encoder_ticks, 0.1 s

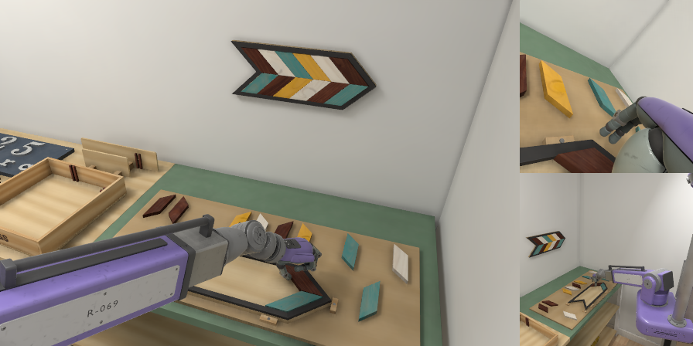R joints 41 71 72 -37 -28 48, 528 -473 50, 10 -20 -97, 45 -87 23, 51, tips 15 14 122, 23 80 123, 6 80 123, -9 32 78, -18 32 70. Torso joints 697. Base. Camera -190 -374 775, 85 1 -53, 2 -100 2
2515,2859,72,1629,1726,2590,51,15,14,122,23,80,123,6,80,123,-9,32,78,-18,32,70,697,0,0,2048

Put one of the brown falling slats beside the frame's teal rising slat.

2514,2859,70,1627,1726,2592,49,16,17,121,23,80,123,6,80,123,-9,31,78,-18,32,71,697,0,0,2048
